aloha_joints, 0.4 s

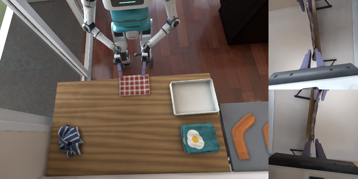R joints -1 24 -56 87 -101 -52 33, 472 -107 809, 99 12 5, -5 -1 100, 18. L joints 3 22 -63 85 -96 -57 30, 472 80 808, 99 -12 5, 5 -1 -100, 19. Torso joints 397. Base. Camera 940 63 1899, -30 -6 -95, 4 100 -7
[0.054, 0.383, -1.104, 1.485, -1.683, -0.998, 0.524, 0.14, -0.025, 0.418, -0.981, 1.524, -1.761, -0.915, 0.573, 0.14, 0.397, 0.000, 0.000, 0.000]

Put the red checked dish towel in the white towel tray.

[0.059, 0.376, -1.109, 1.460, -1.692, -1.003, 0.543, 0.11, -0.019, 0.410, -0.988, 1.495, -1.773, -0.924, 0.596, 0.11, 0.397, 0.000, 0.000, 0.000]
